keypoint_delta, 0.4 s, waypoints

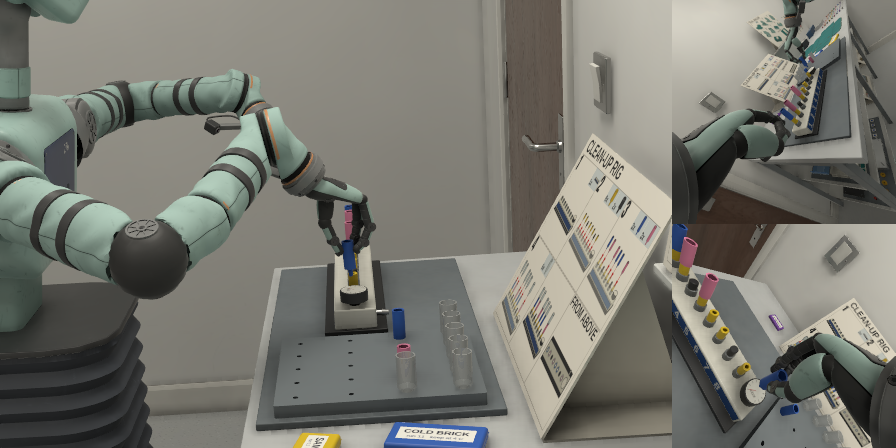R -13 440 1527, 7 100 2, 95 -7 30, 10, tips 13 25 105, 21 47 106, 5 48 105. L -120 431 1946, 16 97 -20, -62 26 74, 0, tips 28 -65 80, 24 -92 102, 5 -34 53. Base. Camera 576, -2 26 97, 100 7 0

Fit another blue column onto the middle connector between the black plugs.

R502490590509499504490500499t502510497i498494498m500497499 L500500500t500499500i500500500m500499500
